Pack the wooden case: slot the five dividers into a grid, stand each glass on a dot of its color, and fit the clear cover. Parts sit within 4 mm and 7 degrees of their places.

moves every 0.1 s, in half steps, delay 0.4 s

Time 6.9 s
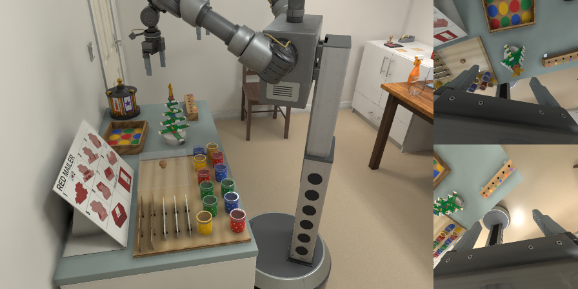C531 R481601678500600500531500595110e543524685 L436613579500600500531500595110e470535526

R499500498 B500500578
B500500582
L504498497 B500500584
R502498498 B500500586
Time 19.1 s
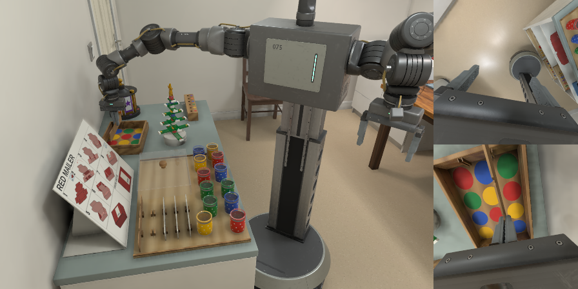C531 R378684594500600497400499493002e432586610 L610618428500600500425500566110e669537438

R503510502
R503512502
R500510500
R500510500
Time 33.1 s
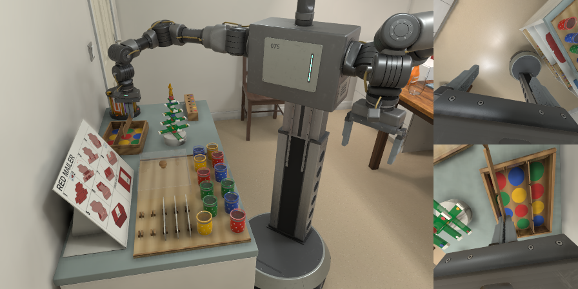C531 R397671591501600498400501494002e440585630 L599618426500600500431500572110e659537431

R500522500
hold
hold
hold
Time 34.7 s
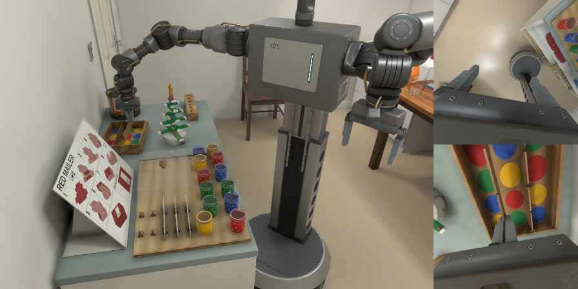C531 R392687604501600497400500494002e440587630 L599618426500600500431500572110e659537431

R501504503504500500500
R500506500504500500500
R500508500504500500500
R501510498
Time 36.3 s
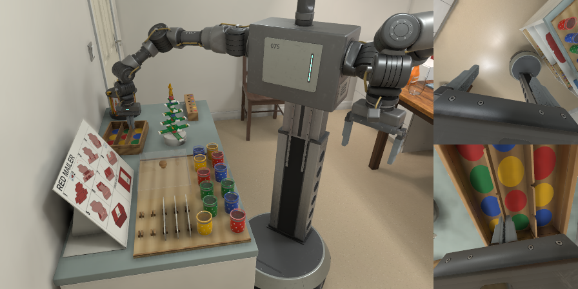C531 R392695604500600500400500494002e438589625 L599618426500600500431500572110e659537431

R502512501
R500508500500500500514
R500504500
hold
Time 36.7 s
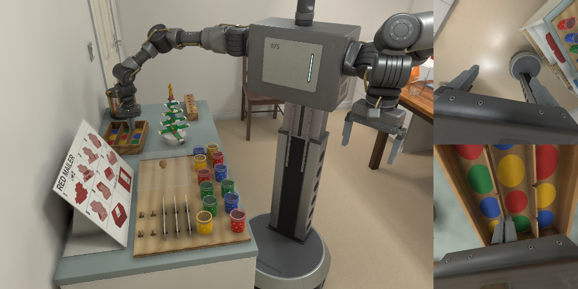C531 R392697604500600500400500494002e437590624 L599618426500600500431500572110e659537431

hold
hold
hold
R500500500
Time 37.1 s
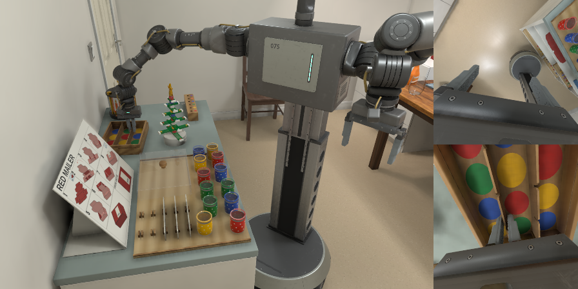C531 R392699604500600500400500494016e437590623 L599618426500600500431500572110e659537431

R500496500
R500482500
R500464500
R500440500
R504420493
R511406476
R520410451500500500508
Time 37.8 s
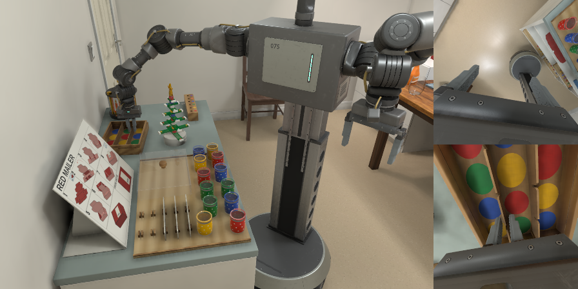C531 R392698605500600501400500494016e437590624 L599618426500600500431500572110e659537431

R532440421500498500500
R541472399
R545492384501496498500
R545498384
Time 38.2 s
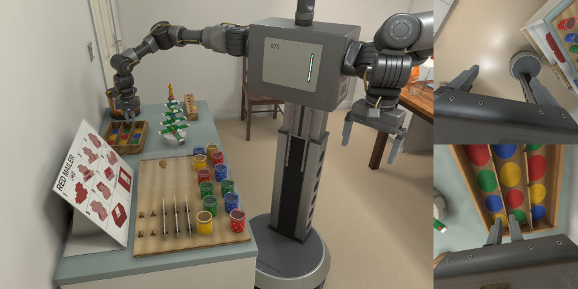C531 R393683603500600500400500494016e440586630 L599618426500600500431500572110e659537431

R548500383500496500500e469492435 Le500500500
R549500385
R548498383
R546500386498498499500
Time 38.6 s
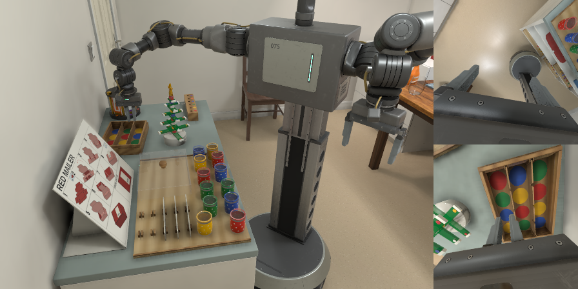C531 R400675585500600500400500492016e438585627 L599618426500600500431500572110e659537431

R546502386498496499500
R546502386
R546500386500498500500e483494397
R547500384500498500500
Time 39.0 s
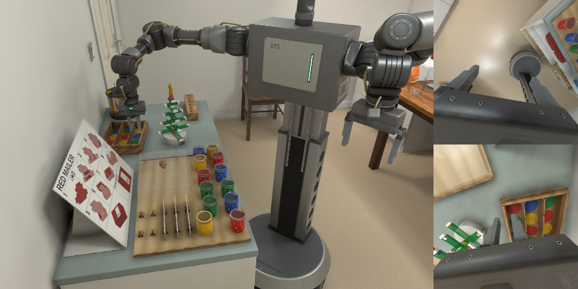C531 R410675562499600501400499491024e432584613 L599618426500600500431500572110e659537431

R548498383500496500500
R548500387
R546500386498496499500e509496388 Le499500502
R547500384e516486383 Le499502502
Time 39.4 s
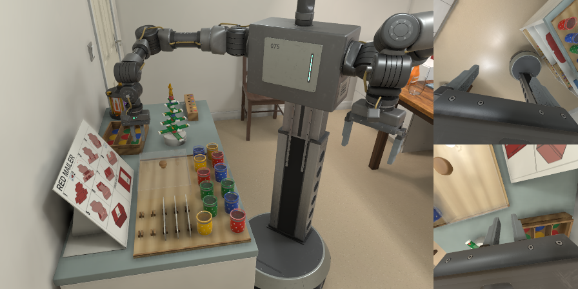C531 R419675539500600500401500489024e428584594 L598618426500600500431500572110e659537431

R546498386500498500500e523488383
R546498386500498500500e531494385
R546498386500496500500
R546500386
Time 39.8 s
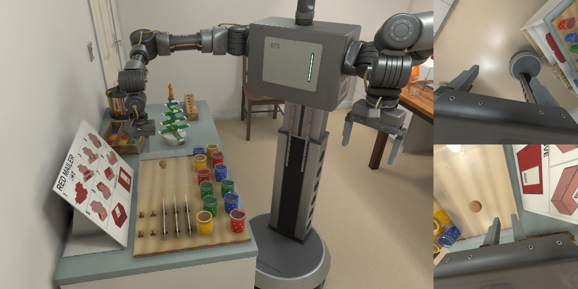C531 R428675516500600501401500487024e428584572 L599618426500600500431500572110e659536431

R549500385
R546500386497498501500
R546500386498496499500
R544504390500496500500
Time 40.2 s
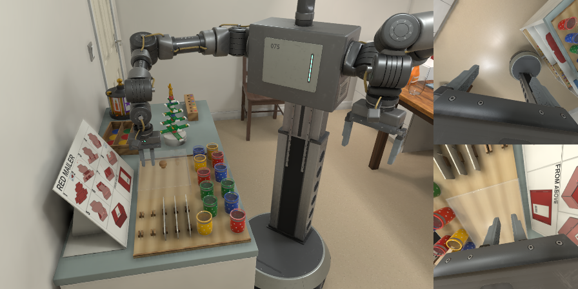C531 R437675494500600501401500485024e434582549 L599618426500600500431500572110e659537431

R542516398
R536530413499498502500
R523536446
R509532475
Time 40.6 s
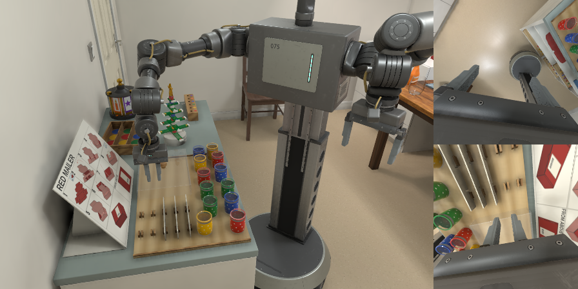C531 R447675471500600500401500483024e446584527 L599618426500600500431500572110e659537431

R497520496
hold
R499500502
hold
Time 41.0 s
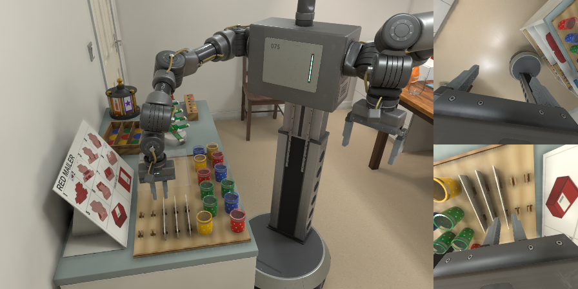C531 R454680454500600501402500481024e463590510 L599618426500600500431500572110e659537431

hold
R504506497
R508516498500502500500
R508532498
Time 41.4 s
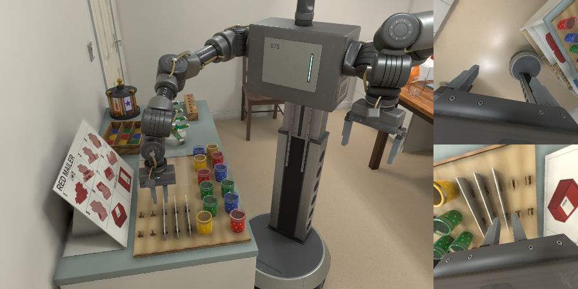C531 R454683453500600500402500482024e464591509 L598618426500600500431500572110e659537431

R504544500
R500552500
R499556502500500500490
R500548500
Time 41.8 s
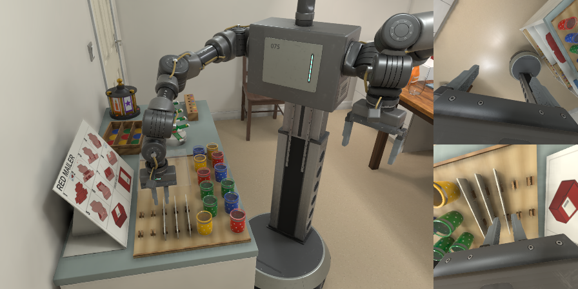C531 R455684453500600500402500482024e465592509 L599618426500600500431500572110e659537431

R500536500
R500520500
hold
hold
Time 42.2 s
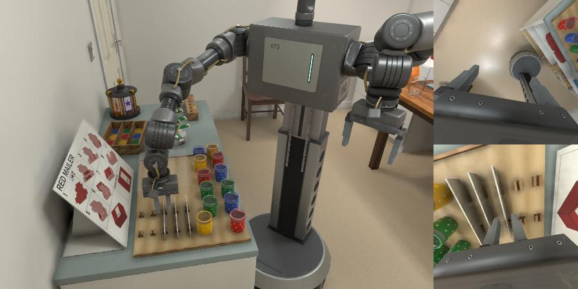C531 R455693453500600500402500482024e468599507 L599618426500600500431500572110e659537431

R500500500500500500486
hold
R500502500
hold
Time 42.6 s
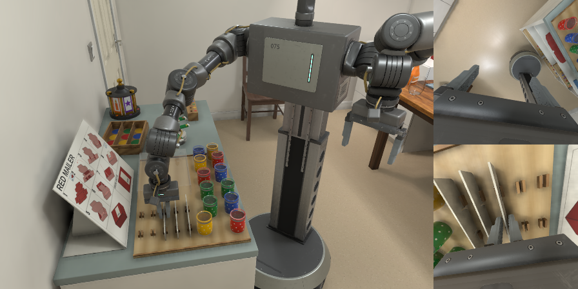C531 R456699453500600500402500482014e471603506 L599618426500600500431500572110e659537431

hold
hold
R500488500
R500470500
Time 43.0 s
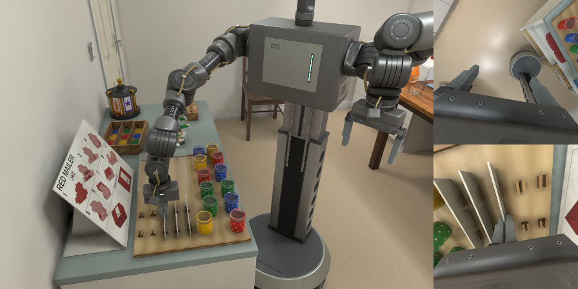C531 R455699453500600500402500482002e471603506 L599618426500600500431500572110e659537431

R500442500e470450513
R500420500e467434514
R501398503
R501386503
